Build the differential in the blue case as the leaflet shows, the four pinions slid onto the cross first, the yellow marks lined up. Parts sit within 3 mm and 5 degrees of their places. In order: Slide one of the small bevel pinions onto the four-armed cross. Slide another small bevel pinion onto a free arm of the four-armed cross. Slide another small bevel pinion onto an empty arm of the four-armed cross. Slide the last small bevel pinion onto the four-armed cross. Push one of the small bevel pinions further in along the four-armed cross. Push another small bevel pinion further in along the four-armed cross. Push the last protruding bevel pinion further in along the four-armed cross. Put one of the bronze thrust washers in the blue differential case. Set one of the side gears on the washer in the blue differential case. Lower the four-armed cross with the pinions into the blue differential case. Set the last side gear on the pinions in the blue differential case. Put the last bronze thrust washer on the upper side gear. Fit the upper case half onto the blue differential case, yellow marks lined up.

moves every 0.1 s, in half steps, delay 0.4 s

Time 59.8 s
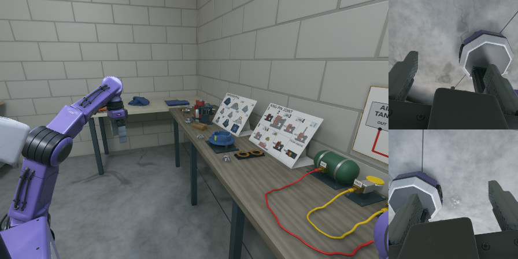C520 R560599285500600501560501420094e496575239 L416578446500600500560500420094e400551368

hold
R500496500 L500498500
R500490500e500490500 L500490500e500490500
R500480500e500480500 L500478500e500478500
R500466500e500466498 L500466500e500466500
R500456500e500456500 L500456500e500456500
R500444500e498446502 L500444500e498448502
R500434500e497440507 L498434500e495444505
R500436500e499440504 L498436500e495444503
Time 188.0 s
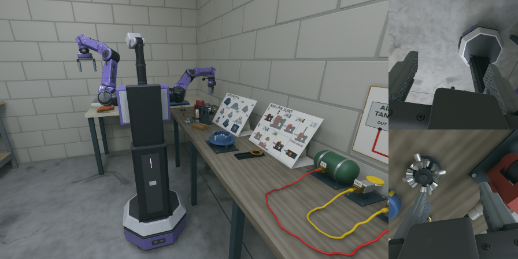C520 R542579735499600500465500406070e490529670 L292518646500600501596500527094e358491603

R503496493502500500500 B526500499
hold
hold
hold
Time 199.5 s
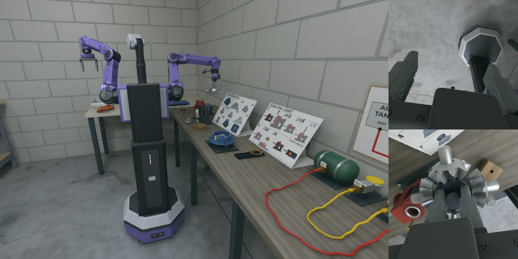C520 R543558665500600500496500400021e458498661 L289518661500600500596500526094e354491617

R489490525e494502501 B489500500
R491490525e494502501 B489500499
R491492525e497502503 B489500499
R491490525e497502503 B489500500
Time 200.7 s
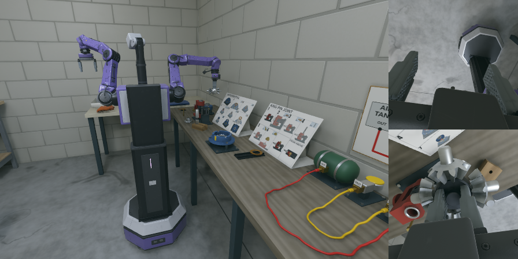C520 R543558664500600500496500400021e460500651 L293518648500600500597500526094e358491604

R493490514e498500500 B493500500
R494490512e498500500 B494500500
R494492510e500500498 B495500500
R494490510e500500498 B496500500
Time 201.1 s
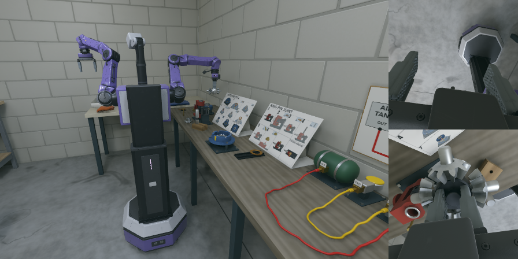C520 R543558664500600500496500400021e460501648 L294518645500600500597500526094e359491601

R494490508e500498498 B497500500
R495490505e500498498 B497500500
R497490503e500498498
Re500498498
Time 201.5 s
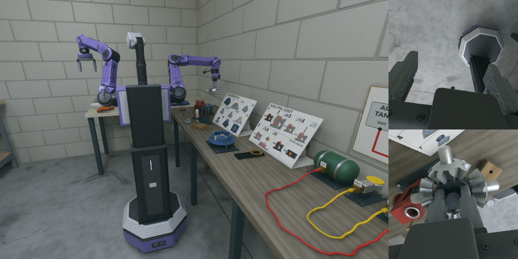C520 R543558664500600500496500400021e461501646 L295518642500600500597500526094e360491598

hold
R496492501
hold
hold
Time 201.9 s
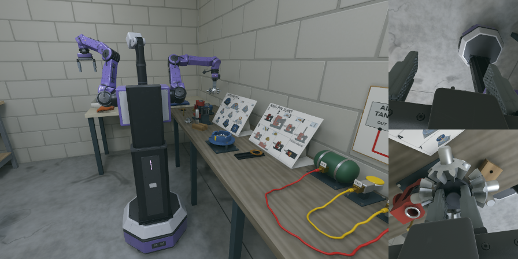C520 R543558664500600500496500400021e461501644 L295518641500600500597500526094e360491597

R497490497
hold
hold
hold
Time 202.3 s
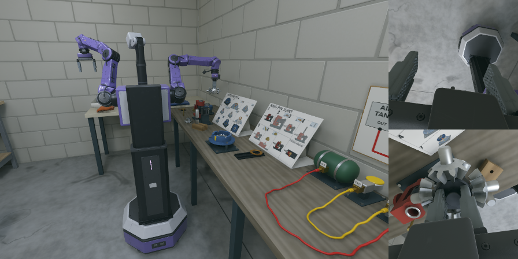C520 R543558665500600500496500400021e461501645 L295518642500600500597500526094e360491597

R497490488
R496490474500498500500
R496488446500496500500
R496486421500494500500
R496486390500492500500e489486478
R493488370500490502500e490484476
R492490358500490500500
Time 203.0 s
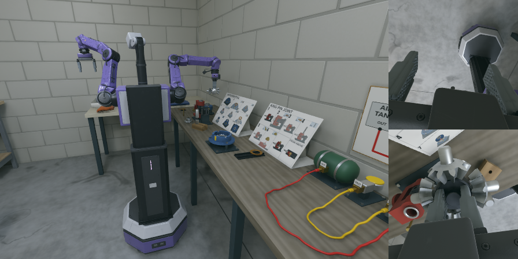C520 R543558663500600500497500400021e461501644 L295518642500600500597500526094e360491597

R494492354500490500500
R494492354500490500500e505478468
R493492352500490502500e513478468
R493492352500490502500
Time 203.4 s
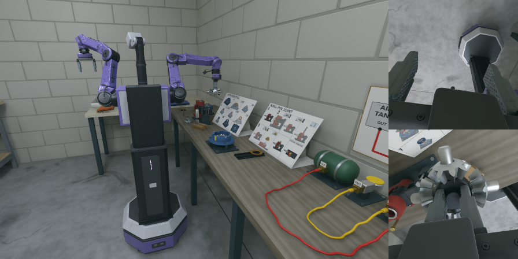C520 R543557645500600500502500400021e459499641 L295518641500600500597500526094e360491597

R494494354500490500500
R494498356500490500500
R493506360500490500500e535476457
R492518366500490500500
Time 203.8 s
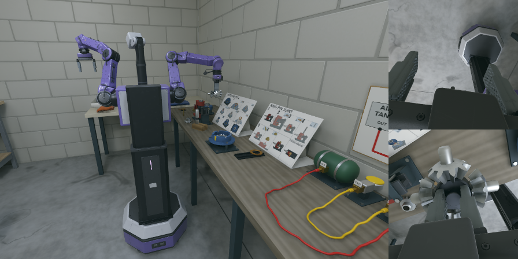C520 R542557621500600500508501400021e459495636 L295518641500600500597500526094e360491597

R494532372498490500500
R494550382498490500500
R495564388498490500500e561484453
R495580398500488500500e581494469
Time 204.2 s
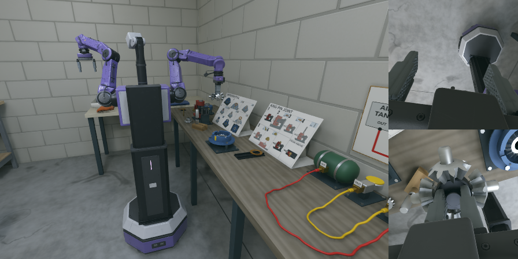C520 R542558598500600501513501401021e464491628 L295518641500600500597500526094e360491597

R494590403500488500500e604508489
R496594411500490500500e620520497
R497592415498492500500e627532498
R497580425498492500500e618536496
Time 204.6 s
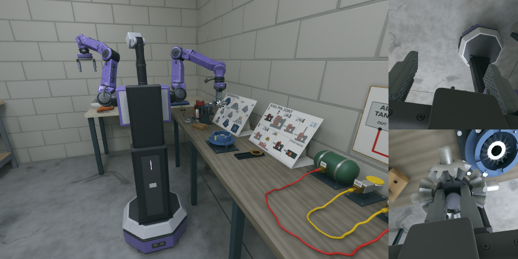C520 R542568578500600501519501402021e472488621 L295518641500600500597500526094e360491597

R496564437e602540497
R496544454498494498500e575534497
R497528468e552526496
R498512482e530516497
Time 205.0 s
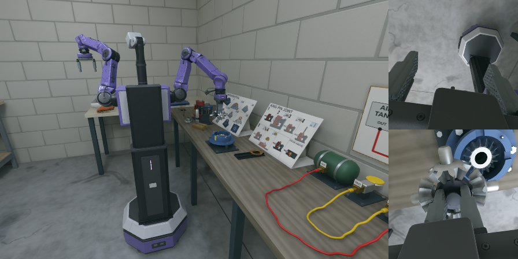C520 R542585563499600501525502403021e490489618 L295518641500600500597500526094e360491597

Re512508499
R497494497
hold
hold
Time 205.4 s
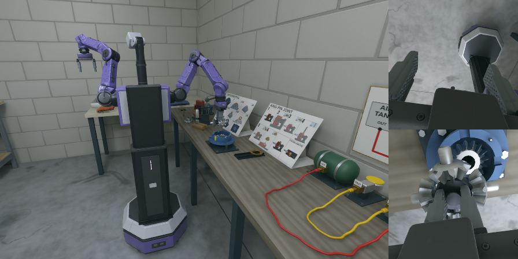C520 R541594556500600501528501404021e504495618 L295518641500600500597500526094e360491597

hold
R501498496
R506504490e524516497
R514516478e543526492
R520526471e557536491
R520534471e562544492
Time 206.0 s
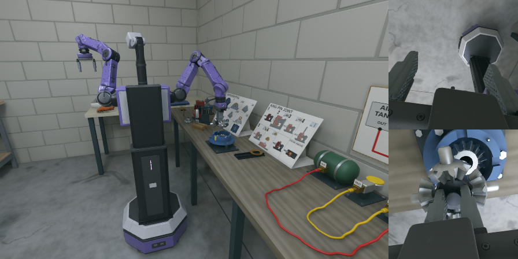C520 R541595555500600500528500404021e506496617 L295518641500600500597500526094e360491597

R516538478498498500500e559548497
R507534486e546544504
R502528491e534534505
R499520496e525526502
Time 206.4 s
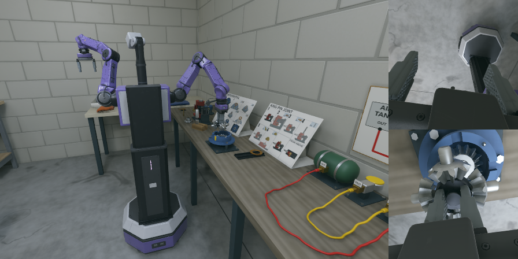C520 R543598552500600501528501404021e512499616 L295518641500600500597500526094e360491597

R498516498e521522501
R498516500e517520502
R496514501e515522505
R498510500e513520505
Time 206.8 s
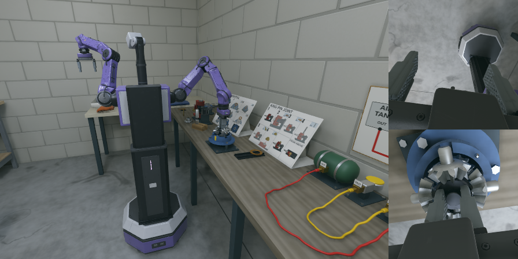C520 R546605549499600500529500404021e521506616 L295518641500600500597500526094e360491597

R496504501e512518506
Re509512504
R498496500
hold
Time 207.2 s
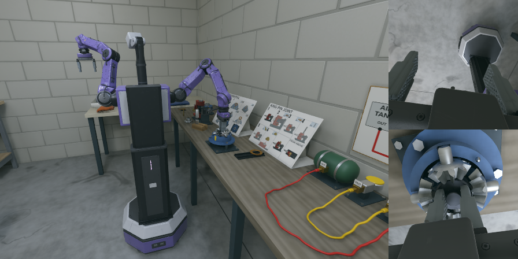C520 R546610549500600500529500404021e524510617 L295518641500600500597500526094e360491597

hold
hold
hold
R498498498500500500510e505506503
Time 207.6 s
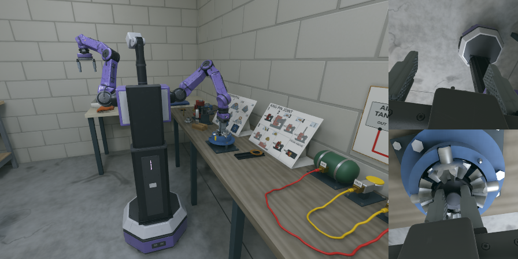C520 R546611549500600500529500404021e525512618 L295518641500600500597500526094e360491597

R498498498500500500506e508512506
R498496500e509516510
R500496502e507516513
R500482502e504516520
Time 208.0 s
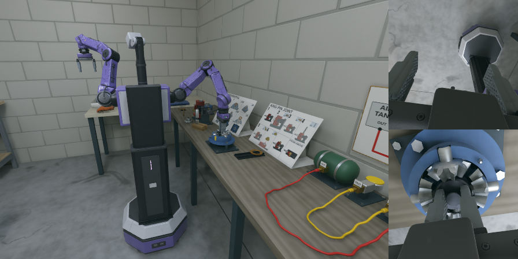C520 R546611549500600500529500404021e526512618 L295518641500600500597500526094e360491597

R498464502e498514529
R493434516e487514550
R488408536502498500504e473510572
R482400566e446496588
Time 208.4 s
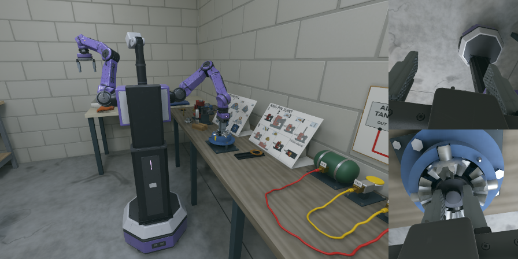C520 R546611549500600500529500404027e527514619 L294518641500600500597500526094e360491597

R480408593502496500503e419482594
R487432614500494502500e400476594
R500454627500494502500e393480588
R514476634500494502500e395488579
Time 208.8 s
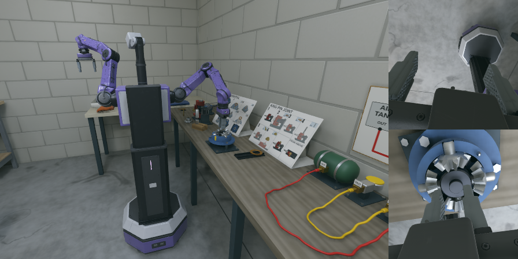C520 R545602551500600500529500404031e525516627 L294518641500600500597500526094e360491597

R524490640502494502505e399496568
R522498643502494502500e398500558
R516500644502492500503e397504550
R502498643e391504543
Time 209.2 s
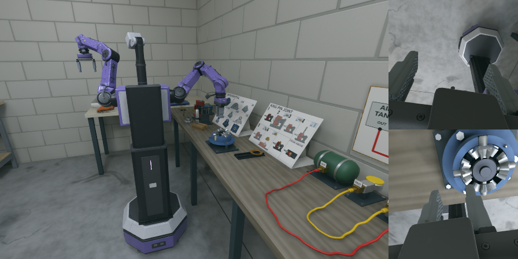C520 R543589568500600499532499405034e510513642 L294518641500600500597500526094e360491597

R487498642502494500503e385506536
R471498642502494500500e379508525
R460500642502494502503e373512519
R452500642502494502500e373512508
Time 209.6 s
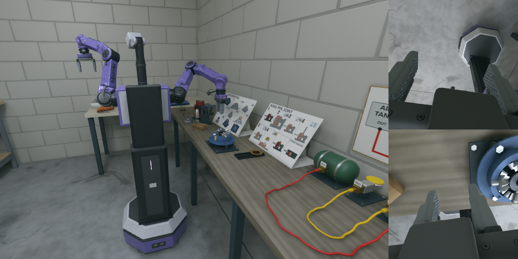C520 R546588591500600499535500406042e493513653 L295518641500600500597500526094e360491597

R448500641502494502503e376512497
R443500638502494500500e383514490
R440500635502492500503e389512482
R433498628e396512474
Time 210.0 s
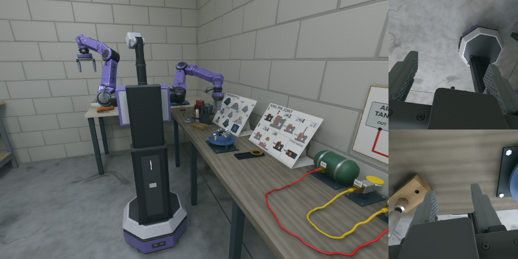C520 R543587614500600499538499407048e474515659 L294518641500600500597500526094e360491597

R430498616502494502500
R445498582e438478454
Re477446444
Re508422435
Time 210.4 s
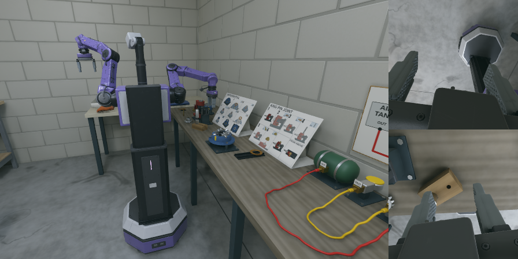C520 R534588637500600499541499409054e454518658 L294518641500600500597500526094e360491597

Re523414431
Re531416427
R500500502e536422424
Re542428421
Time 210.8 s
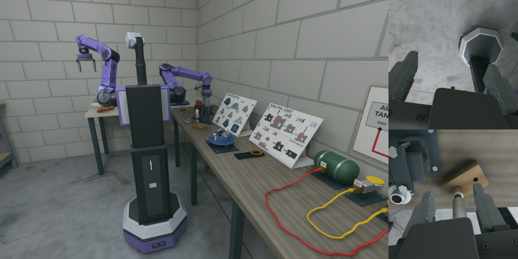C520 R524588652500600499544500410054e442516652 L294519641500600500597500526094e360491597

Re545434420
R488500511500498498503e535450427
R457500538500496498500
R439500557
